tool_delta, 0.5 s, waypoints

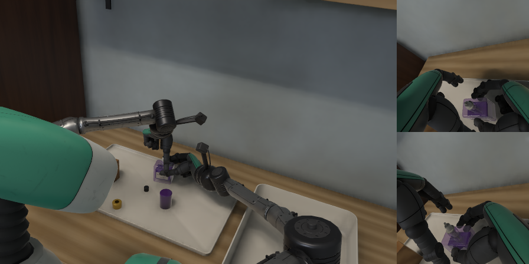R -49 585 814, -89 42 19, 21 0 98, 35, tips 14 20 124, 24 70 126, 6 70 125, -10 43 56, -22 42 51. L -61 544 813, 3 100 2, 27 1 -96, 96, tips 15 12 123, 24 -105 124, 7 -107 125, -10 -41 65, -21 -39 60. Base. Camera 638, 4 48 87, 100 -9 0

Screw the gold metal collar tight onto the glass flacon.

R499500501500500500485t502516497i499493498m500494498r500499501l500500500 L498501481500500498484t500484501i500514501m500511500r500501502l500500500
